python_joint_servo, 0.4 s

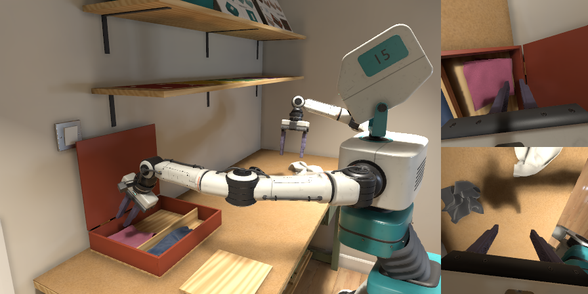R joints 107 50 -90 74 111 -101 -72, 515 -305 171, -4 24 -97, -99 -16 0, 89. L joints 92 47 -90 41 89 -57 -87, 719 532 88, 57 9 -81, 80 13 58, 28. Torso joints 254. Base. Camera -179 1092 596, 62 -75 -25, -77 -63 -1
right.servo_j([1.864, 0.880, -1.571, 1.286, 1.934, -1.767, -1.255])
right.gripper.move(0.089)
left.servo_j([1.612, 0.824, -1.578, 0.707, 1.546, -0.989, -1.519])
left.gripper.move(0.028)
torso.move(0.254)
base.move(0.000, 0.000, 0.000)

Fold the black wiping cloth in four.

left.servo_j([1.659, 0.910, -1.593, 0.895, 1.488, -1.029, -1.401])
left.gripper.move(0.038)
